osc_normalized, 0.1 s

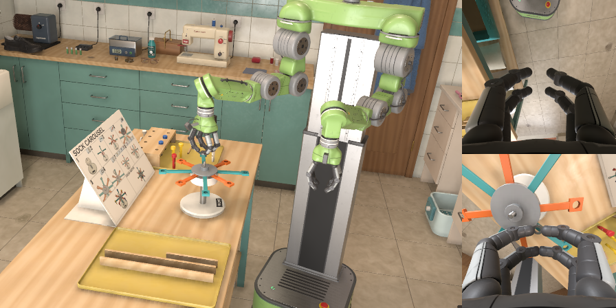R 491 -362 1060, -1 0 -100, -34 -94 0, 9, tips 19 -14 132, 18 11 130, -18 6 129, -18 -6 129. L 491 87 1052, -1 0 -100, -10 100 0, 22, tips 18 19 147, 18 -19 147, -18 -19 146, -18 19 146. Base. Camera 1916 343 1809, -83 -35 -43, -41 91 7

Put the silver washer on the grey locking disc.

[0.050, 0.062, -0.002, -0.001, 0.000, 0.038, 1.00, 0.000, 0.000, 0.000, 0.000, 0.000, 0.000, 0.000, 0.000, 0.000, 0.000, 0.000, 0.000, 0.000, 0.000, 0.000, 0.000, 0.000, 0.000, 0.65, 0.000, 0.000, 0.000, 0.000, 0.000, 0.000, 0.000, 0.000, 0.000, 0.000, 0.000, 0.000, 0.000, 0.000, 0.000]
